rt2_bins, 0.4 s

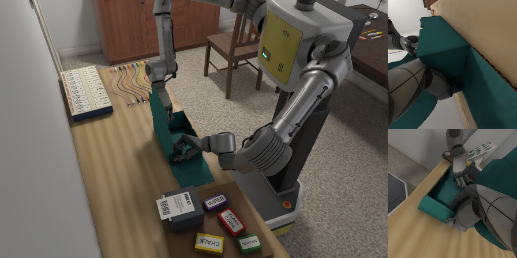R 536 -131 53, 0 0 -100, 1 100 0, 20, tips 16 36 133, 25 72 135, 7 73 134, -11 45 64. L 569 80 26, 86 10 -49, -11 99 1, 0, tips 17 -42 133, 26 -57 134, 6 -54 133, -11 -46 60. Base. Camera 778 806 911, -27 -67 -69, -94 35 3

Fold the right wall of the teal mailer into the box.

0 127 127 128 128 128 128 255 128 133 126 128 125 127 127 124 127 128 129 127 128 128 128 128 128 128 255 128 128 128 128 128 128 128 128 128 128 128 128 128 128 128
